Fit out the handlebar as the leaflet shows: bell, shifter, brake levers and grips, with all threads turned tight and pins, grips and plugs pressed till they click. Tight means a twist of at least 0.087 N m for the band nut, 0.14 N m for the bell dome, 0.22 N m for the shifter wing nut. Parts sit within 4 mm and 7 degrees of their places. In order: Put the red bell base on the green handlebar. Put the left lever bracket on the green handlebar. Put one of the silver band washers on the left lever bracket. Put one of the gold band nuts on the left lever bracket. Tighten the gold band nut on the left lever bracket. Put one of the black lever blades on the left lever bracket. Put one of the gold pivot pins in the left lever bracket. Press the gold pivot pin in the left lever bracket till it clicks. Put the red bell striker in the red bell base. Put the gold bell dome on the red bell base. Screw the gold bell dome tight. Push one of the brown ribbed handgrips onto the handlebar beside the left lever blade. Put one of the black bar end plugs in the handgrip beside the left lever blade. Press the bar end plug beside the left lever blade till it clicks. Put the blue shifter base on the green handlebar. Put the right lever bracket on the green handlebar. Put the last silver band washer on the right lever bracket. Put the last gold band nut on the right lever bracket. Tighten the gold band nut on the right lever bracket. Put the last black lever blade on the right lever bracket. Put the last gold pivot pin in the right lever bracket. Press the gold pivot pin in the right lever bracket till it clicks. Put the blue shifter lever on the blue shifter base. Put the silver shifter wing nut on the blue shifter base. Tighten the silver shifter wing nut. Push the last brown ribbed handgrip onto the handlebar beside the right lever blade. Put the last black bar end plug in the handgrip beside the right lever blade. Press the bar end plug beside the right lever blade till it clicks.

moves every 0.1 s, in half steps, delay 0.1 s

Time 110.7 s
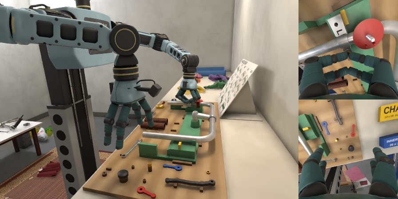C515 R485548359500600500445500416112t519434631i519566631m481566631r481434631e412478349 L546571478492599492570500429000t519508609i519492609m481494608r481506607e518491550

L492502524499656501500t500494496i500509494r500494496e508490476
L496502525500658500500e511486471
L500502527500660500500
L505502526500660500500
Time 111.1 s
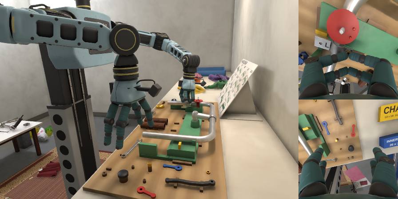C515 R485548359500600500445500416112t519434631i519566631m481566631r481434631e412478349 L544571482488599501493500400000t519508609i519492609m481494608r481506607e519490548

L510502523500652500500
L509502516500610500500
L504502510500564500500
hold
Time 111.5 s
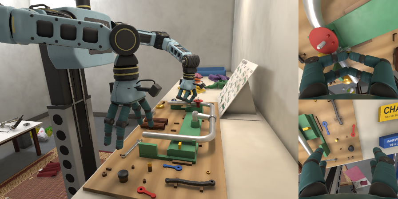C515 R485548359500600500445500416112t519434631i519566631m481566631r481434631e412478349 L546571485492599509427500431000t519508609i519492609m481494608r481506607e520488547

L500502503
hold
hold
L499502501500498500500t500496497i500507495m500504497r500496497
L499502501500490500500t500498499i500502498m500502499r500499499
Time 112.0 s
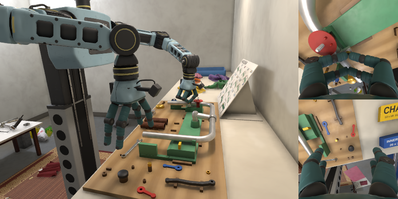C515 R485548359500600500445500416112t519434631i519566631m481566631r481434631e412478349 L546571485493599510422500437000t519508609i519492609m481494608r481506607e520488547

L494502497500460500500t500501500i500499500m500499500r500501500
L492502494500424500500t500504500i500496500m500497500r500503500
L489504488499388496500m500497500r500503500
L489504485497364494500
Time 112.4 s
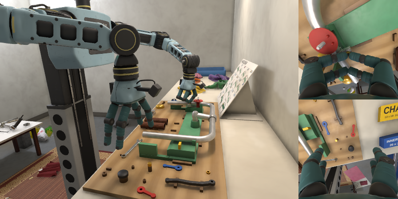C515 R485548359500600500445500416112t519434631i519566631m481566631r481434631e412478349 L546571484491599508435501424003t519509609i519491609m481493608r481507608e520489547

L491504481499350493500i500499500m500498501r500502501
L497502479497344494500m500498501r500502501e500504497
L502502479497340497500
L509500481497340500500
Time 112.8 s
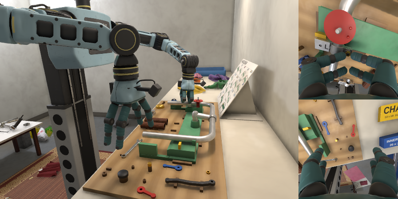C515 R485548359500600500445500416112t519434631i519566631m481566631r481434631e412478349 L544571481491600500506501400008t519512609i519488609m481490608r481510608e519490549

L514500482496340504500
L516500488494348505500
L513500494494390505500
L506500497496436504500m500499500
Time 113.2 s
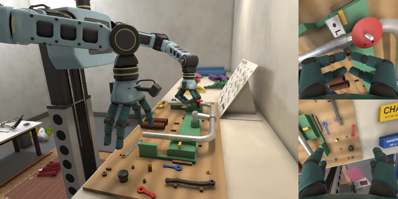C515 R485548359500600500445500416112t519434631i519566631m481566631r481434631e412478349 L546571478494600492580500440008t519512609i519488609m481489609r481511609e518491550

Lt500499500
hold
L500502503
hold
